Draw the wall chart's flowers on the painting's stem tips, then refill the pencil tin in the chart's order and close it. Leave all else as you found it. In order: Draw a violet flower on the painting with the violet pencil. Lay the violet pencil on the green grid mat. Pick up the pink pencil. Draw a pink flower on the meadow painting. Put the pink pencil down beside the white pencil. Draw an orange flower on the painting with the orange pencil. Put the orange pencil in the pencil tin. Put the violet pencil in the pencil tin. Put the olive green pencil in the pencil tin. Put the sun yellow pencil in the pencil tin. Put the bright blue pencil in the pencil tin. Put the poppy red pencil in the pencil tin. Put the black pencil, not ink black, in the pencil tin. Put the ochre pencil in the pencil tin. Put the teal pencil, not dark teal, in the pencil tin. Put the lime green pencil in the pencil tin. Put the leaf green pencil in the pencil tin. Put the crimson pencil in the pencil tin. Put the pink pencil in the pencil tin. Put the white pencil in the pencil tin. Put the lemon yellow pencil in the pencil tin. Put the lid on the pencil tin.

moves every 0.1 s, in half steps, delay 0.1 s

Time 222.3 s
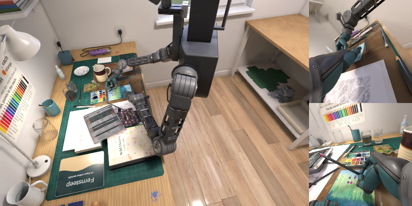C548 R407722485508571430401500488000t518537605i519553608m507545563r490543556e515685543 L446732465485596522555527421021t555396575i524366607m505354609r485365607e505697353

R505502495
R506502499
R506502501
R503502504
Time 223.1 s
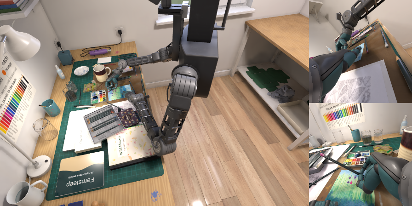C548 R407722486508571430401500488000t518537605i519553608m507545563r490543556e515685543 L446733465484596522555527421021t555396575i524366607m505354609r485365607e505697353

R505502493e501498506 L507524493i500511508
R508502499e503496508
R507502505
R503502506 L507526493
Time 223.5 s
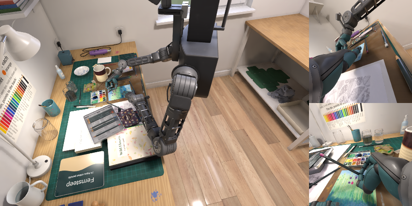C548 R408722485508571430401500488000t518537605i519553608m507545563r490543556e516685544 L446733465484596522555527421020t555396575i524367608m505354609r485365607e505697353

R499502504
R496502499 L507526493
R497502494
R503502491
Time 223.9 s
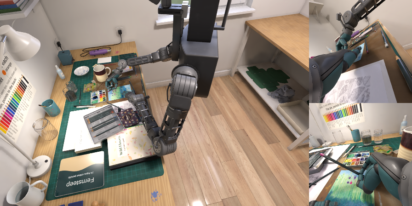C548 R407722485508571430401500488000t518537605i519553608m507545563r490543556e515684544 L446733465484596523555528421020t555396575i524367608m505354610r485365607e505697353

R509500493t502516489i503486490
R512502498
R509502505
R503502508
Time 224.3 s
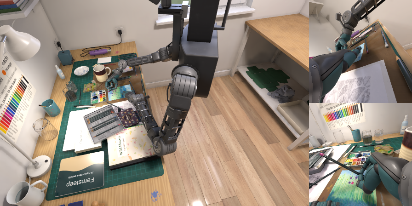C548 R408722485508571430401500488000t518537605i519553608m507545563r490543556e516685544 L446732465484596522555527421020t555396575i524367608m505354610r485365607e505697353

R497502507 L507524493
R496502501
R497502492 L507526491i500510508
R503502491 L509526491
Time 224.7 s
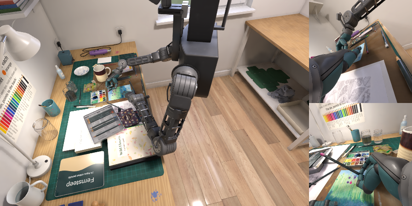C548 R407722486508571430401500488000t518537605i519553608m507545563r490543556e515685544 L446732465484596522555527421020t555396575i524367608m505354610r485365608e505697353

R507500493
R508502499
R506502501 L507524493
R503502504
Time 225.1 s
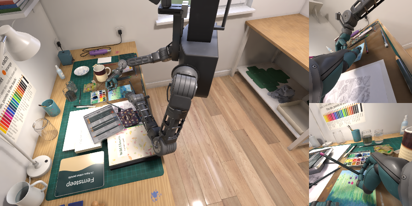C548 R407722485508571430401500488000t518537605i519553608m507545563r490543556e516685544 L446733465485596522555527421021t555396575i524366607m505353609r485364607e505697353

R500502502
hold
R501502496
R504502497
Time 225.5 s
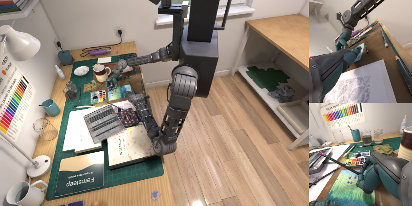C548 R407722485508571430401500488000t518537605i519553608m507545563r490543556e516685544 L446733465485596522555527421021t555396575i524366607m505353609r485364607e505697353

R506502499
R506498499
R504496499
R502492500
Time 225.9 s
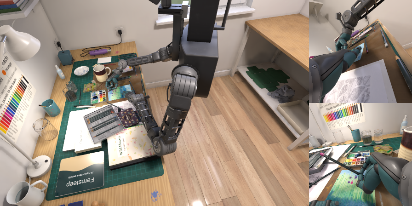C548 R408722485508571430401500488000t518537605i519553608m507545563r490543556e516685544 L446733465485596522555527421021t555396575i524366607m505353609r485364606e505697353

R502488500
hold
hold
hold
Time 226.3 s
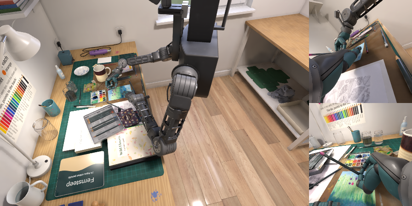C548 R408720485508571430401500488000t518537605i519553608m507545563r490543556e516684545 L446733465485596522555527421021t555396575i524365607m505353609r485364607e505697353

hold
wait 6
R515502490
R526504482498500500500
R529506479
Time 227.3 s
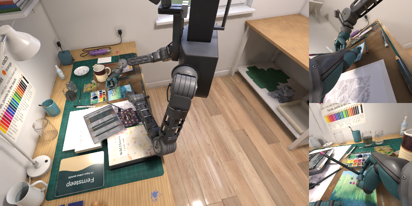C548 R411720483508570430401500488000t518537605i519553608m507545563r490543556e518685545 L446733465485596522555527421022t555396575i524365607m505353608r485364606e505697353

R524504482
R515506490
R508508497
R504506499
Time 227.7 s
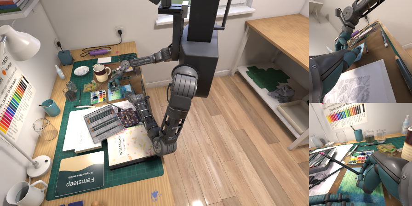C548 R413721481508570430401500488000t518537605i519553608m507545563r490543556e520686546 L446733465484596522555527421022t555396575i524365607m505353609r485364606e505697353

R502506498
hold
R502502500 L507524493
hold
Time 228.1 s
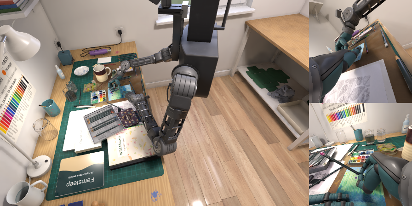C548 R413722481508570429401500488000t518537605i519553608m507545563r490543556e520686545 L446733465484596522555527421022t555396575i524365607m505353608r485364606e505697353

hold
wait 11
R502502498
hold
R501502496
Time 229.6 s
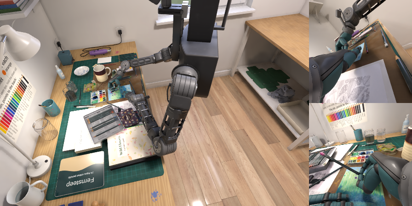C548 R413722481508570429401500488000t518537605i519553608m507545563r490543556e520686545 L446733465484596522555527421022t555396575i524365607m505353608r485364606e505697353

R504502497
R506502499
R506502501
R502502502
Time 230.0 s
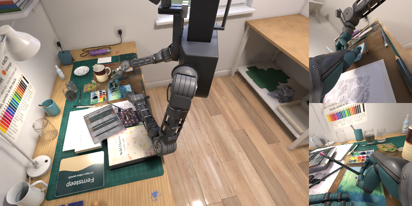C548 R413722481508570430401500488000t518537605i519553608m507545563r490543556e520686545 L446733465484596522555527421022t555396575i524365607m505353608r485364606e505697353

R500502502
R500502500
R499502496
R503502495
